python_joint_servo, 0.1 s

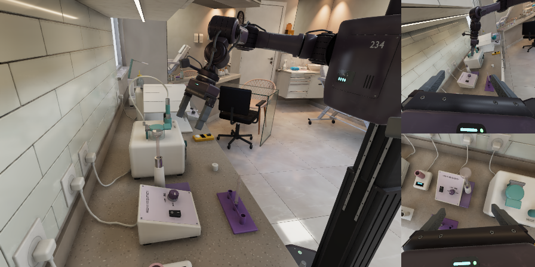R joints 97 33 -91 90 -72 -10 -53, 611 -92 269, 41 14 -90, 33 -94 0, 110. L joints 20 120 -58 110 44 59 -106, 422 354 395, 44 -88 -21, -84 -32 -43, 110. Torso joints 863. Camera 719 525 494, -21 -89 -40, -98 21 4
right.servo_j([1.690, 0.576, -1.593, 1.578, -1.254, -0.181, -0.924])
right.gripper.move(0.110)
left.servo_j([0.354, 2.090, -1.017, 1.917, 0.766, 1.025, -1.857])
left.gripper.move(0.110)
torso.move(0.863)

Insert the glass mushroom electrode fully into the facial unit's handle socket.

finish()
